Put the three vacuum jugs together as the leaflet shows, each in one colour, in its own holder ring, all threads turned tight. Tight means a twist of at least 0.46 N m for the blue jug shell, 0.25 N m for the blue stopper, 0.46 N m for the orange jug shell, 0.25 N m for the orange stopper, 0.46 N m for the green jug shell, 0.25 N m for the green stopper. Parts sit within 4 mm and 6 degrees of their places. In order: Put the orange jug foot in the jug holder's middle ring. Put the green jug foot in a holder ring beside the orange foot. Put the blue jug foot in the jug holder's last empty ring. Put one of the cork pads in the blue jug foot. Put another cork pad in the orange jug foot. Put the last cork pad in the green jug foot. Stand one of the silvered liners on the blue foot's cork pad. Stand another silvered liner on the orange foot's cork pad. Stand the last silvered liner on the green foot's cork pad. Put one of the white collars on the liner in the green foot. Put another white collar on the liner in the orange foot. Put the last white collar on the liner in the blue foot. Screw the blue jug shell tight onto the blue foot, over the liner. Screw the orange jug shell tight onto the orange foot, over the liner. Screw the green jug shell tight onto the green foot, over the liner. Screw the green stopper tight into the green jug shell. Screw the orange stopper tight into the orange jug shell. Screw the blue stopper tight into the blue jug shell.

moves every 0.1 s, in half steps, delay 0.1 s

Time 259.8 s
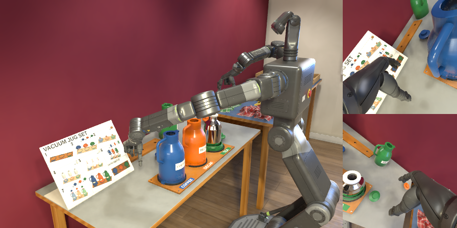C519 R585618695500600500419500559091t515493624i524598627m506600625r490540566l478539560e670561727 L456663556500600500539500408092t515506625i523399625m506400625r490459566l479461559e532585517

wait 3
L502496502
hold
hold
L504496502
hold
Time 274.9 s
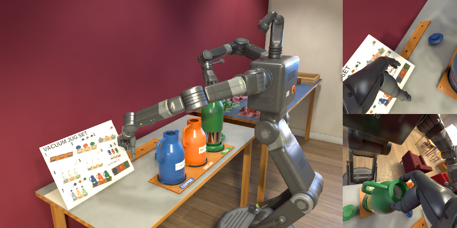C519 R559616664500600502527502404068t515510625i524594627m507592625r490543556l478541551e611555731 L446663575500600500541500409092t515506625i523399625m506400625r490459566l479461559e523585536

R504564498500454500500
R504564500500458500500
R502558500502466500500e469534478
R502550500502476500500e475526480
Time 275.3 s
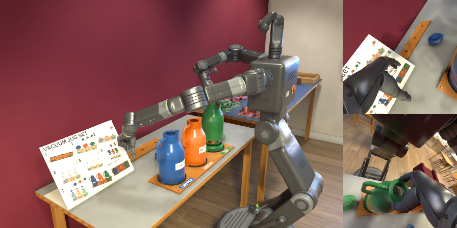C519 R559630664500600502557501418068t515510625i524594627m507592625r490543556l478541551e603565727 L446663575500600500541500409092t515506625i523399625m506400625r490459566l479461559e523585536

R504542500e483522487
R504532500e492520496
R504524500e494510496
R504514500
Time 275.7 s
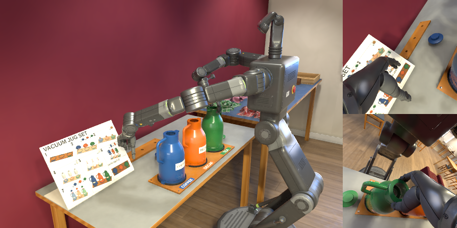C519 R559639664500600503563502422068t515510625i524594627m507592625r490543556l478541551e600570725 L446663575500600500541500409092t515506625i523399625m506400625r490459566l479461559e523585536

R502506500
hold
hold
Re502514502
Re504538506
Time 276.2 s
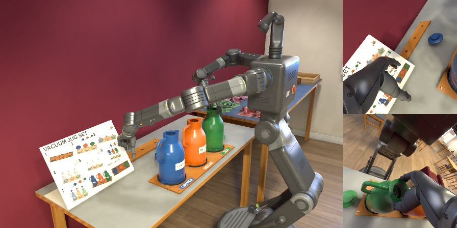C519 R559640664500600502563502422068t515510625i524594627m507592625r490543556l478541551e599571724 L446663575500600500541500409092t515506625i523399625m506400625r490459566l479461559e523585536

Re504556506
Re508560506
Re504562500
R502500500500502502500e508558500
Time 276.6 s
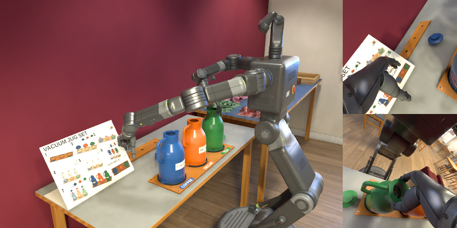C519 R559640664500600502562502422068t515510625i524594627m507592625r490543556l478541551e600581726 L446663575500600500541500409092t515506625i523399625m506400625r490459566l479461559e523585536

R502500502500520502500e515542509
R504500502500542500500
R504500504498570500500t505543488i497486501m498472496
R506500504498590502500e565498550
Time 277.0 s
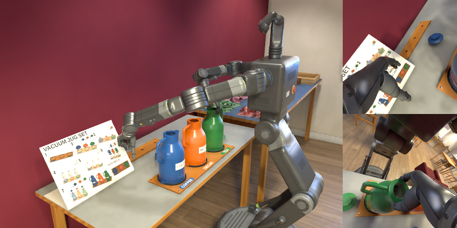C519 R559640664500600502551502414068t514510625i525594627m508592625r490543556l478541551e604590729 L446663575500600500541500409092t515506625i523399625m506400625r490459566l479461559e523585536

R506500504498602502500
R506500504498606502500
R506500502498598502500
R506500502500590502500e543470525
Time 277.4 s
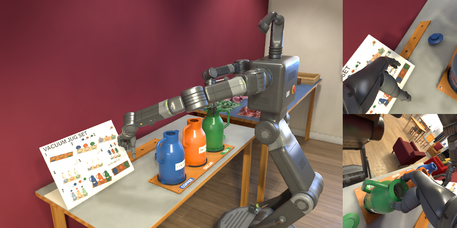C519 R559640665500600501486501401068t516511625i523594627m506592626r490543556l478541551e618589739 L446663575500600500541500409092t515506625i523399625m506400625r490459566l479461559e523585536

R504500500500582502500e525460516
R504500500500578500500
R506500502498578500500
R506502502500580500500t501543488i500486502m500471495
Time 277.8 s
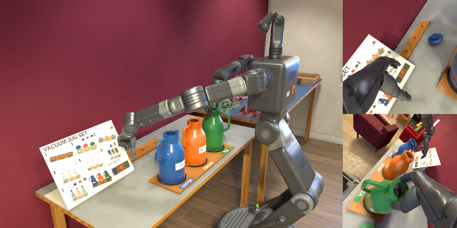C519 R560640665500600501433501426068t517511625i523594627m506592626r490543556l478541551e625583743 L446663575500600500541500409092t515506625i523399625m506400625r490459566l479461559e523585536

R504500500500588502500
R504500500500594502500
R502500500500600502500
R502500500500604500500e417534445
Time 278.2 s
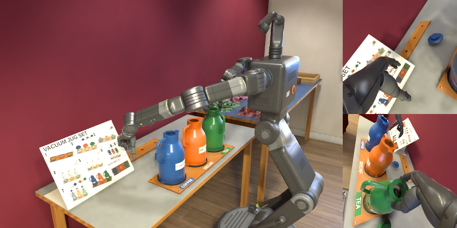C519 R560640664500600500403500478068t515511625i524595627m507592626r490543556l478541551e622588741 L446663575500600500541500409092t515506625i523399625m506400625r490459566l479461559e523585536

R502502498502606500500
R502500498502608500500e403510422
R502500498502606500500e403468418
R502500500504598500500e415440425
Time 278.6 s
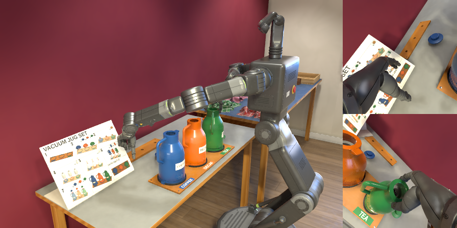C519 R561641664500600499413501549068t515510624i524594627m507592626r490543556l478541551e605594728 L446663575500600500541500409092t515506625i523399625m506400625r490459566l479461559e523585536

R502500502504582500500e436444436
R502498502502560500500e459460453
R504498504502532500500
hold
